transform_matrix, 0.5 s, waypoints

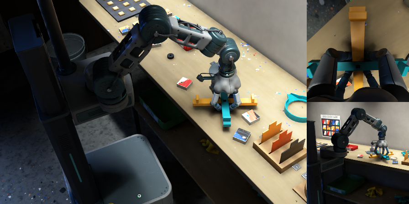R 470 -279 853, 0 0 -100, 95 32 0, 44, tips 0 -32 156, 32 0 157, 0 32 157, -31 0 157. Base. Camera -104 -1188 1961, 21 67 -71, 92 -38 -9
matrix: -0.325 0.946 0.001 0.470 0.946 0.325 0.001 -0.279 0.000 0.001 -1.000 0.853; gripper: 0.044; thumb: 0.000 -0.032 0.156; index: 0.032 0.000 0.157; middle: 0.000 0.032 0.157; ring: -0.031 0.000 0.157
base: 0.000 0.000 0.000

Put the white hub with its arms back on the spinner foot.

matrix: -0.308 0.951 0.004 0.478 0.951 0.308 0.000 -0.263 -0.001 0.004 -1.000 0.948; gripper: 0.029; thumb: 0.000 -0.015 0.149; index: 0.003 0.000 0.143; middle: 0.000 0.003 0.143; ring: -0.002 0.000 0.142
